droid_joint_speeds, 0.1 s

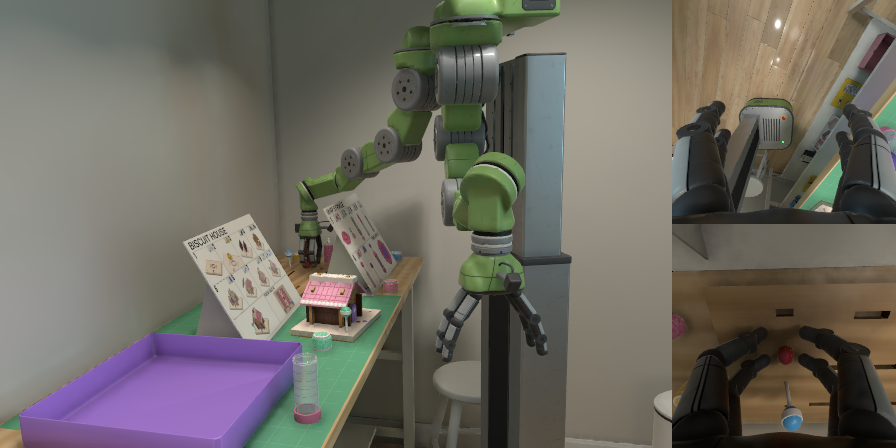R joints 57 31 28 18 153 92 25, 372 -656 42, 0 0 -100, 33 94 0, 33, tips 18 -25 147, 18 25 146, -18 25 146, -18 -25 147. L joints 80 -43 73 79 126 140 -134, 133 492 157, 0 0 -100, 100 1 0, 126, tips 18 74 147, 18 -74 147, -18 -74 147, -18 74 147. Torso joints 807. Base. Camera 428 1319 496, -7 -98 -16, -100 8 -3

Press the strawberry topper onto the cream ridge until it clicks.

[0.00, -0.05, 0.06, 0.02, -0.01, 0.03, -0.01, 0.73, 0.000, 0.000, 0.000, 0.000, 0.000, 0.000, 0.000, 0.000, 0.000, 0.000, 0.000, 0.000, 0.00, 0.00, 0.00, 0.00, 0.00, 0.00, 0.00, 0.00, 0.000, 0.000, 0.000, 0.000, 0.000, 0.000, 0.000, 0.000, 0.000, 0.000, 0.000, 0.000, 0.000, 0.000, 0.000, 0.00]
